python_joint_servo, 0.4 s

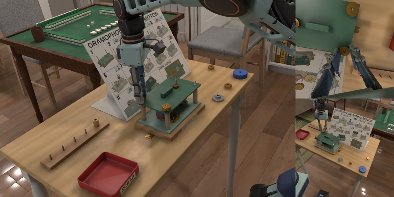R joints -40 50 -67 93 47 71 134, 552 -26 126, 0 -1 -100, -17 99 -1, 26. Torso joints 279. Camera 189 698 611, 36 -77 -53, -92 -37 -10
arm.servo_j([-0.705, 0.866, -1.177, 1.619, 0.828, 1.234, 2.336])
arm.gripper.move(0.026)
torso.move(0.279)

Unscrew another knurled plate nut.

arm.servo_j([-0.656, 0.793, -1.060, 1.615, 0.718, 1.174, 1.857])
arm.gripper.move(0.018)
